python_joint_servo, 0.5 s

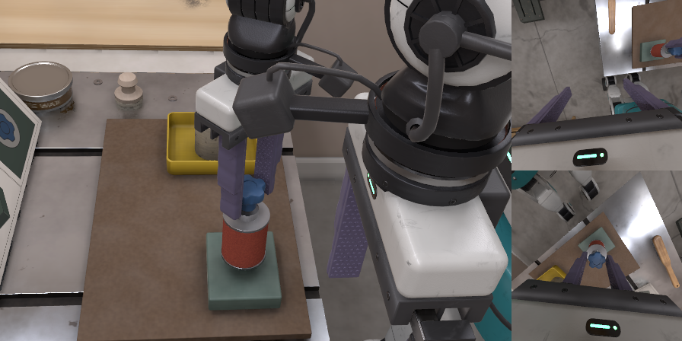R joints 133 13 -116 96 -49 75 114, 406 -28 164, 0 0 -100, 72 70 0, 46. L joints -13 138 43 102 140 -96 40, 357 259 304, 0 0 -100, 0 -100 0, 128. Torso joints 330. Base. Camera 478 494 685, -11 -73 -68, -99 9 7
right.servo_j([2.315, 0.230, -2.022, 1.681, -0.855, 1.316, 1.986])
right.gripper.move(0.046)
left.servo_j([-0.233, 2.411, 0.743, 1.784, 2.449, -1.679, 0.691])
left.gripper.move(0.128)
torso.move(0.330)
base.move(0.000, 0.000, 0.000)

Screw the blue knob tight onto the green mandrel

right.servo_j([2.156, 0.289, -1.827, 1.686, -1.023, 1.452, 0.911])
left.servo_j([-0.233, 2.410, 0.743, 1.787, 2.448, -1.677, 0.692])
torso.move(0.331)
